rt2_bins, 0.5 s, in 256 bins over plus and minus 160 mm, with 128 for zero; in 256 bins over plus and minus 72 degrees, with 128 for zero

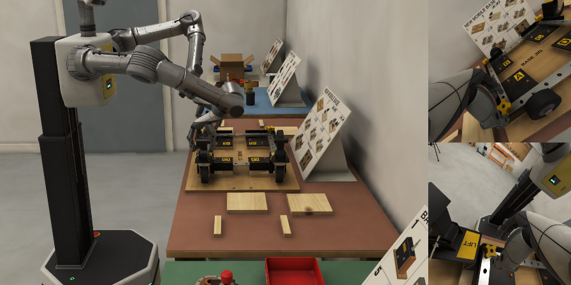R 538 -337 933, 0 0 -100, -95 32 0, 48, tips 13 19 134, 26 83 136, 7 83 136, -11 44 71. L 547 23 907, 1 -1 -100, -100 6 -1, 49, tips 13 -18 134, 25 -83 136, 6 -83 135, -11 -43 71. Base. Camera 632 -1946 1508, -3 94 -33, 100 2 -2

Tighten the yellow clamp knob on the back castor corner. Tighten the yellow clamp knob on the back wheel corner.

0 128 128 128 128 128 128 139 128 128 128 128 128 128 128 128 128 128 128 128 128 128 146 128 128 128 138 128 128 128 128 128 128 128 128 128 128 128 128 128 128 128
